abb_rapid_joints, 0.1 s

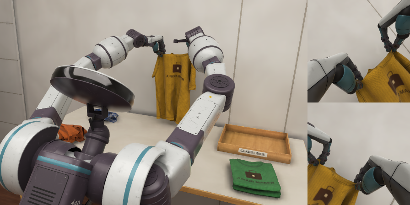R joints 150 14 -82 46 66 -42 28, 1120 -23 1298, 62 16 -77, 75 18 64, 0, tips 21 49 154, 32 63 155, 6 61 153. L joints 148 26 -83 51 74 -39 19, 1124 165 1272, 62 -15 -77, -74 19 -64, 0, tips 21 -45 153, 29 -64 155, 6 -61 154. Torso joints 232. Base. Camera -482 -473 1487, 88 37 -30, 40 -92 3
T_ROB_R: MoveAbsJ [149.9,14.4,-82.2,45.7,66.2,-41.9,28.4], vmax, fine, tool0;
T_ROB_R: g_MoveTo 0.0;
T_ROB_R: Set_thumb [20.7,48.6,153.6];
T_ROB_R: Set_index [31.9,63.1,155.2];
T_ROB_R: Set_middle [5.8,61.4,153.0];
T_ROB_L: MoveAbsJ [148.0,26.1,-82.7,50.9,73.7,-38.6,18.7], vmax, fine, tool0;
T_ROB_L: g_MoveTo 0.0;
T_ROB_L: Set_thumb [20.7,-45.1,153.2];
T_ROB_L: Set_index [29.0,-64.3,155.2];
T_ROB_L: Set_middle [5.6,-60.6,153.8];
Set_torso [232.4];
Set_base [0.0,0.0,0.0];

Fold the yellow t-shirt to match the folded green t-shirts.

T_ROB_R: MoveAbsJ [149.1,17.8,-82.4,53.2,65.1,-45.0,31.8], vmax, fine, tool0;
T_ROB_R: Set_thumb [23.1,69.2,146.3];
T_ROB_R: Set_index [29.1,47.3,148.8];
T_ROB_R: Set_middle [6.2,58.1,151.8];
T_ROB_L: MoveAbsJ [147.3,29.4,-83.0,57.4,72.3,-41.0,22.1], vmax, fine, tool0;
T_ROB_L: Set_thumb [23.4,-64.0,147.1];
T_ROB_L: Set_index [28.6,-49.9,148.9];
T_ROB_L: Set_middle [6.3,-54.8,150.8];
